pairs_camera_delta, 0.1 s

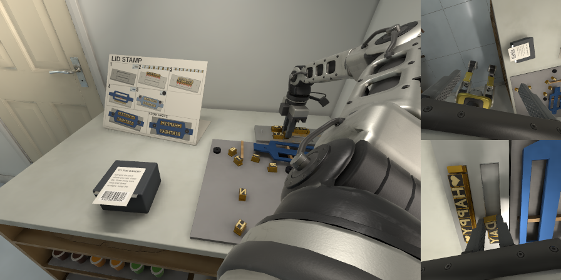R 286 -29 700, 0 81 59, 2 59 -81, 21. L -271 -87 129, 0 82 58, 58 -47 67, 110. Base. Head -55 35. Camera 1279, 0 -82 -58

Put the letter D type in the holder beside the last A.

R: position x=+3 y=+4 z=+1 rotation rx=-0.5 ry=+1.5 rz=+0.5 grip=-9 | L: position x=+1 y=+0 z=+1 rotation rx=-0.1 ry=+0.0 rz=+0.0 | base forward=+0 left=+0 turn_left=+0.0
